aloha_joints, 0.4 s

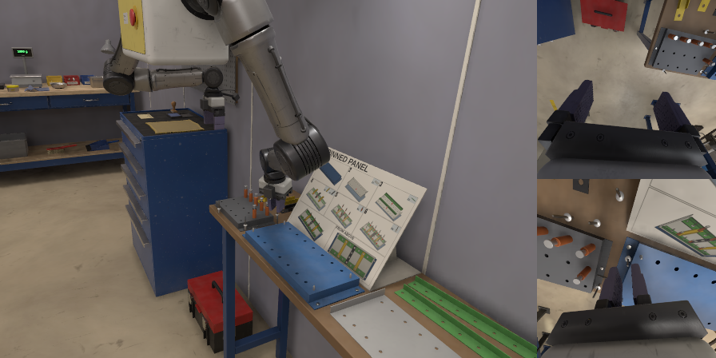R joints 25 12 -83 81 19 -67 47, 330 28 91, 17 10 -98, 50 -87 0, 18. L joints -27 45 7 126 43 -94 20, 264 411 291, 0 0 -100, 0 -100 0, 94. Torso joints 712. Base. Camera -273 -977 625, 46 81 -35, 88 -48 3
[-0.464, 0.785, 0.128, 2.196, 0.757, -1.648, 0.349, 1.00, 0.445, 0.204, -1.447, 1.412, 0.336, -1.163, 0.827, 0.19, 0.712, 0.000, 0.000, 0.000]

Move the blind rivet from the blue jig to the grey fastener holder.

[-0.464, 0.785, 0.129, 2.196, 0.757, -1.648, 0.349, 1.00, 0.445, 0.198, -1.445, 1.398, 0.339, -1.156, 0.824, 0.19, 0.712, 0.000, 0.000, 0.000]
